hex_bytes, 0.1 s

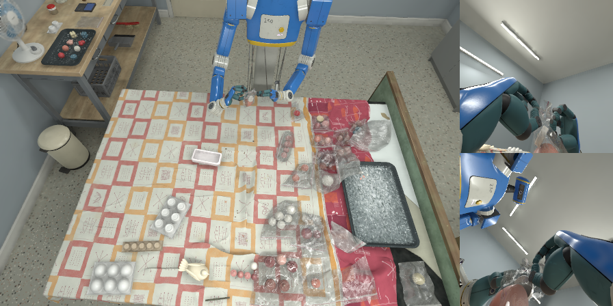R 96 1046 1011, 100 -5 -6, -5 -99 13, 0, tips 15 38 108, 19 50 107, 7 45 62. L 135 1048 1006, -100 -3 -5, -6 77 64, 0, tips 13 -44 105, 19 -53 108, 6 -45 63. Base. Camera 2072, -1 86 51, 100 1 0

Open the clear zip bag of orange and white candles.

801806800800800800FFF8008008008008008008008008007FD8058007D07C472BFFF800800800800800800800800800800800800
